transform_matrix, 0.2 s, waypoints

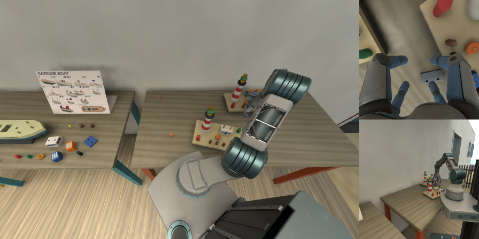R 143 -581 84, -4 -1 -100, -35 -94 2, 82, tips 0 -50 157, 50 0 157, 0 50 157, -51 0 158. Base. Head -35 54. Camera -1 121 755, 48 -34 -81, -58 -82 0
matrix: 0.936 -0.350 -0.036 0.143 -0.350 -0.937 -0.006 -0.581 -0.031 0.018 -0.999 0.084; gripper: 0.082; thumb: 0.000 -0.050 0.157; index: 0.050 0.000 0.157; middle: 0.000 0.050 0.157; ring: -0.051 0.000 0.158
base: 0.000 0.000 0.000
head: -0.616 0.948

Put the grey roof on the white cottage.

matrix: 0.984 -0.176 -0.031 0.140 -0.177 -0.984 -0.025 -0.612 -0.026 0.030 -0.999 0.066; gripper: 0.081
